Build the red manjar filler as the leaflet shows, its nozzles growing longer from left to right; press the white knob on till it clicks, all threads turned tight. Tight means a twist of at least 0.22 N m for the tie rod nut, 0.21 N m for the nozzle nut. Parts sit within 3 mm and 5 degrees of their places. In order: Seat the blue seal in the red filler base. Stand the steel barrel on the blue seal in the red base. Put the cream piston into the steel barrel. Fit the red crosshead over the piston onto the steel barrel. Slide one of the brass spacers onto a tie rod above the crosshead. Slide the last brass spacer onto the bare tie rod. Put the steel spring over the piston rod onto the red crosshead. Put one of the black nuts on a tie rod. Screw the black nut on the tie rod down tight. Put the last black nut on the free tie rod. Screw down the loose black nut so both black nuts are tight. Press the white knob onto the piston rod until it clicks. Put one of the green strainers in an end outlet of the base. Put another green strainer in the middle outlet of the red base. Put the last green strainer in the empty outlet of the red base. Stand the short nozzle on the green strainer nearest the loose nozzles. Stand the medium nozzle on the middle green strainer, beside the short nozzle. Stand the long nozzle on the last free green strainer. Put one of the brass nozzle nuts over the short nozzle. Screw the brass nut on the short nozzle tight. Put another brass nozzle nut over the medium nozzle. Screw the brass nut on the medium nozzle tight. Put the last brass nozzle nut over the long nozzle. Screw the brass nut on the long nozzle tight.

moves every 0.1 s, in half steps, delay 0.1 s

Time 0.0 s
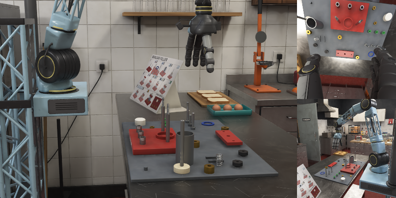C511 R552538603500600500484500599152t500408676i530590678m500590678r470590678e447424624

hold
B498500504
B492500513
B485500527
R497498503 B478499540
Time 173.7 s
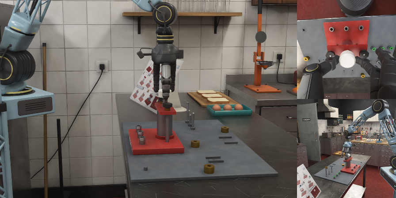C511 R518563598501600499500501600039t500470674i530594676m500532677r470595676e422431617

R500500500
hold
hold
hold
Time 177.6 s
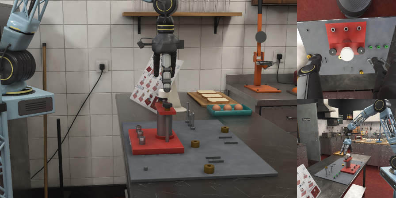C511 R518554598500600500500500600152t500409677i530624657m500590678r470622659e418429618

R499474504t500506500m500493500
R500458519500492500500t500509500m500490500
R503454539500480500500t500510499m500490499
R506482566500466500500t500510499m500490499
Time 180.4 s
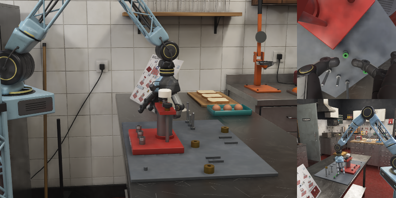C511 R521598642500600500429500571032t500468659i530624657m500524660r470625657e445444625

R501530502
R501536502
R500530500
R499518498
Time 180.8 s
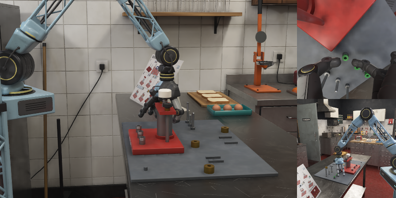C511 R521604643500600500429500571028t500473658i530624657m500524660r470625657e448446625

hold
hold
hold
Rt500503499m500497500
Rt500504499m500495500
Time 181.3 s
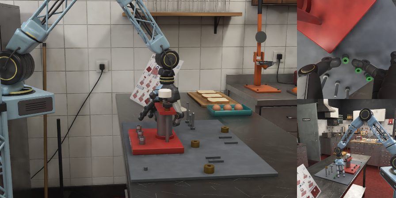C511 R521606642500600500429500571028t500473658i530624657m500524660r470625657e450448625

hold
Rt500504500m500495500
Rm500495500
Rt500503500m500495500
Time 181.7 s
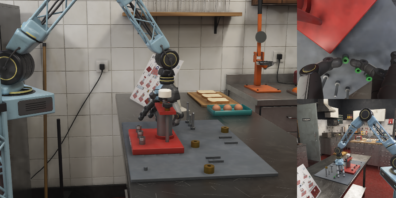C511 R521606642500600500429500571018t500477658i530624657m500519660r470625657e450448625

Rt500504500m500495500
Rt500504500m500495500
Rt500500499m500499500
Rt500501499i500498502m500497498r500498502
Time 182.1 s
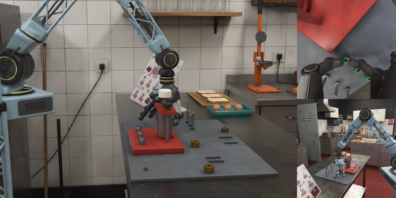C511 R521606642500600500429500571012t500480659i530624657m500515661r470625657e450448625

Rt500502497i500495504m500494496r500493506
Rt500503498i500493506
R500494500t500505498i500492506m500493497r500492506
R500482500i500492506r500492506
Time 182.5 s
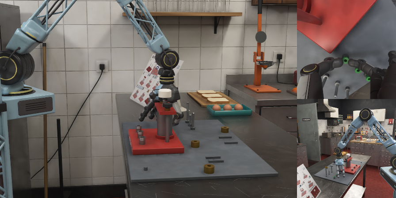C511 R521606642500600500429500571012t500479658i530619661m500514660r470619662e450448625

R500458500i500492506r500492506
R500434500i500492505r500492505
R500412500i500492505r500492505
R497398499i500492505r500492505
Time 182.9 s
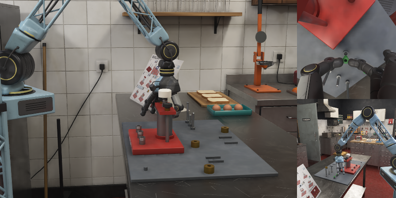C511 R521596642500600500429500571012t500479658i530610668m500514660r470609669e445444625

R489394491500502500500i500492505r500492505
R475398477500504500500i500492504r500492505
R457414460499506503500i500492504r500493503
R441434444499510503500i500493504
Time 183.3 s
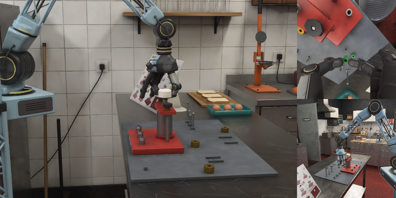C511 R518574639501600500431501572012t500479658i530600673m500514660r470600674e430434624

R428456434501512502500
R422472427501512502500r500498501
R425496429501512502500
R431524435500510500500
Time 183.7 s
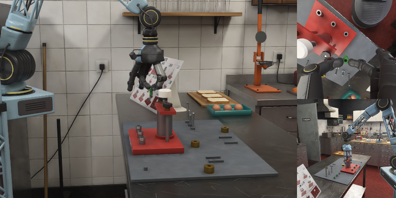C511 R502565625501600500437500577011t500479658i530595676m500514660r470596676e412426622

R446552447498508501500
R465574467499506503500
R484588484
R495590493
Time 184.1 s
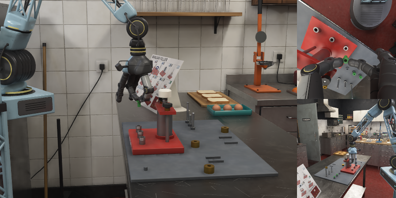C511 R492578616500600500441500581011t500479658i530595677m500514660r470595676e410425620

R499574498
R499550503
R499528503
hold
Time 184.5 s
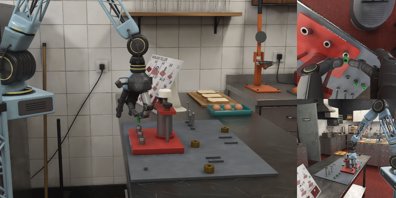C511 R492592616500600500441500581011t500479658i530595677m500514660r470595676e421430617

hold
hold
hold
hold
hold
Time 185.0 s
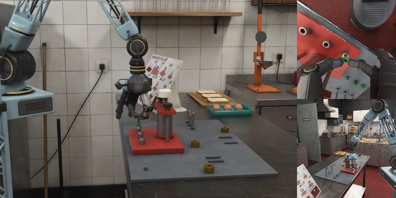C511 R492592616500600500441500581011t500479658i530595677m500514660r470595676e422431617

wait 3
R500502500
R500506500
R500506500
R500506500
R500504500
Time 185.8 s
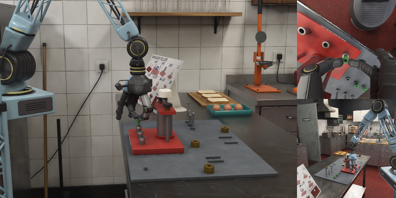C511 R492593616500600500441500581011t500479658i530595677m500514660r470595676e423431617

R500504500
R500504500
R500504500
R500504500
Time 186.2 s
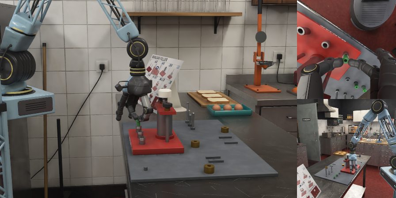C511 R492594616500600500441500581011t500479658i530595677m500514660r470595676e424431617

R500504500
hold
hold
hold
R500508500
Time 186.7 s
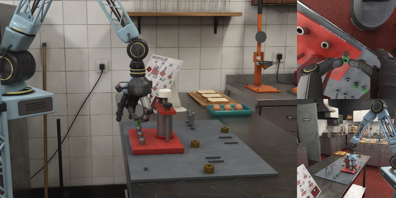C511 R492595616500600500441500581011t500479658i530595677m500514660r470595676e424432617

R500516500
R500518500
R500516500
R500510500
